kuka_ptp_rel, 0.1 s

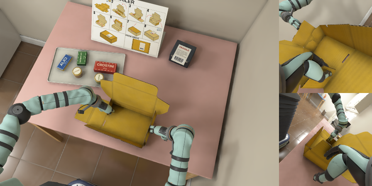R joints 57 46 -14 73 125 -118 -20, 574 -264 910, 0 -1 -100, 12 99 0, 56, tips 13 5 105, 17 74 105, 4 73 105. L joints 86 35 -85 63 131 -50 -47, 605 30 810, 13 1 -99, -4 100 0, 0, tips 14 -32 103, 17 -41 104, 4 -41 104. Torso joints 196. Base. Camera 297 -293 2080, 35 16 -93, 41 -91 0

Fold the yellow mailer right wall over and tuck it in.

R: PTP_REL {A1 0.17, A2 -0.87, A3 -0.68, A4 1.12, A5 -0.98, A6 0.94, A7 1.04}
R: GRIP(56.4)
